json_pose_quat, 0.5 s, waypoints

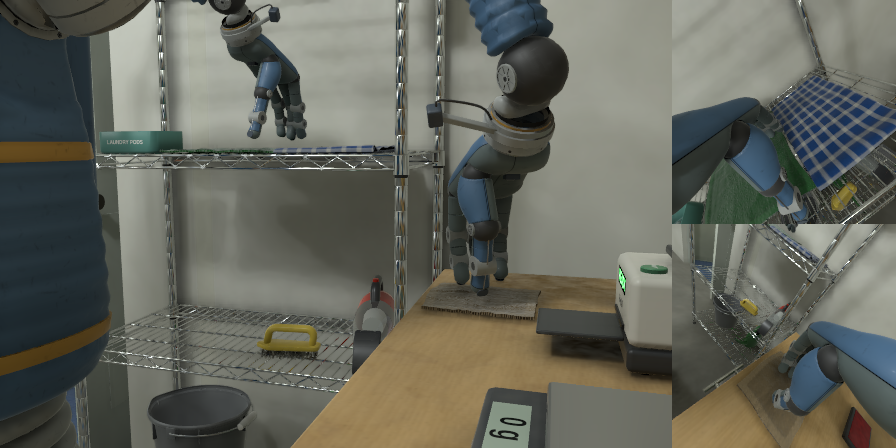R 461 -587 946, 0 0 -100, 87 49 0, 41, tips 27 43 198, 37 111 200, 7 109 200, -22 109 194. L 802 -26 1167, 0 0 -100, -100 0 0, 154, tips 26 17 196, 37 -167 199, 7 -168 200, -22 -169 194. Camera -446 -829 1145, 88 46 -13, 46 -89 -1
{"right": {"position": [0.461, -0.587, 0.946], "rotation": [0.003, -0.505, -0.863, 0.000], "gripper": 0.041, "thumb": [0.027, 0.043, 0.198], "index": [0.037, 0.111, 0.200], "middle": [0.007, 0.109, 0.200], "ring": [-0.022, 0.109, 0.194]}, "left": {"position": [0.802, -0.026, 1.167], "rotation": [0.000, 0.707, -0.707, -0.002], "gripper": 0.154, "thumb": [0.026, 0.017, 0.196], "index": [0.037, -0.167, 0.199], "middle": [0.007, -0.168, 0.200], "ring": [-0.022, -0.169, 0.194]}}

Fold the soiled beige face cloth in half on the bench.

{"right": {"position": [0.441, -0.642, 0.969], "rotation": [0.002, -0.353, -0.936, 0.002], "gripper": 0.040, "thumb": [0.026, 0.042, 0.198], "index": [0.037, 0.108, 0.200]}, "left": {"position": [0.802, -0.027, 1.168]}}
